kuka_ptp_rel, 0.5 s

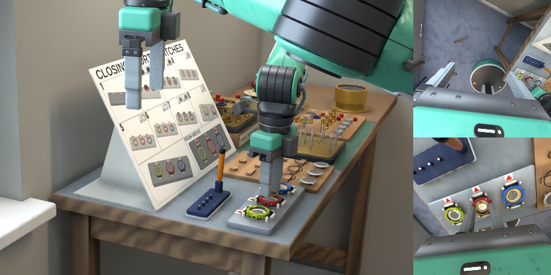R joints 99 36 -111 121 -92 73 -74, 466 -122 47, 0 0 -100, -38 -92 0, 29. L joints 117 37 -100 86 -69 97 -132, 629 217 309, 0 0 -100, 0 -100 0, 110. Torso joints 579. Base. Camera 373 1141 545, 17 -94 -30, -98 -19 4

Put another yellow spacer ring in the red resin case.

R: PTP_REL {A1 -0.94, A2 -0.01, A3 -0.52, A4 -0.22, A5 -1.18, A6 -0.57, A7 0.09}
R: GRIP(26.3)
